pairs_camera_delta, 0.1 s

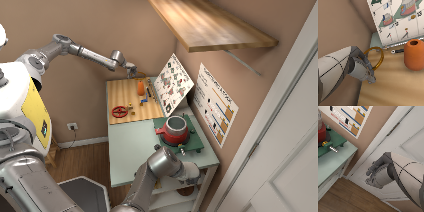R 108 306 772, -4 76 65, 97 -14 22, 7, tips 17 39 135, 26 62 136, 7 62 135, -10 43 72. L -213 -225 1481, -4 75 66, -72 43 -54, 0, tips 18 -43 122, 20 -59 123, 7 -48 67, -11 -46 60. Base. Camera 898, 4 -75 -66

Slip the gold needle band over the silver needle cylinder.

R: position x=+0 y=+0 z=+0 grip=-1 thumb thumb_x=+0 thumb_y=+0 thumb_z=+0 index index_x=+0 index_y=+0 index_z=+0 middle middle_x=+0 middle_y=+0 middle_z=+0 ring ring_x=+0 ring_y=+0 ring_z=+0 | L: position x=+0 y=-2 z=-1 rotation rx=+0.1 ry=+0.1 rz=-0.1 grip=+1 thumb thumb_x=+1 thumb_y=-21 thumb_z=-10 index index_x=+4 index_y=+21 index_z=-14 middle middle_x=+0 middle_y=+0 middle_z=+0 ring ring_x=+0 ring_y=+1 ring_z=+0 | base forward=+0 left=+0 turn_left=+0.0
